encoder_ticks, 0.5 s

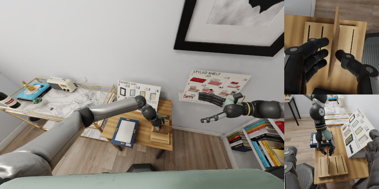R joints -36 62 46 116 -67 43 125, 399 -327 428, 30 89 -34, 95 -30 7, 126, tips 0 -75 145, 23 74 147, 0 74 147, -23 74 147. L joints 54 11 -81 90 -61 -28 140, 431 -150 155, 5 -44 -90, -98 16 -13, 12, tips 0 16 145, 23 -14 147, 0 -14 146, -23 -15 146. Torso joints 906. Base. Camera 132 -6 842, 66 -2 -75, -3 -100 0
1643,2755,2566,3369,1284,2537,3472,126,0,-75,145,23,74,147,0,74,147,-23,74,147,2662,2168,1129,3069,1351,1727,3639,12,0,16,145,23,-14,147,0,-14,146,-23,-15,146,906,0,0,2048

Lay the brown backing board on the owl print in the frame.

1643,2755,2566,3369,1284,2537,3473,126,0,-75,145,23,74,147,0,74,147,-23,74,147,2653,2161,1122,3054,1368,1723,3623,0,0,8,145,23,-5,147,0,-5,147,-23,-8,146,906,0,0,2048
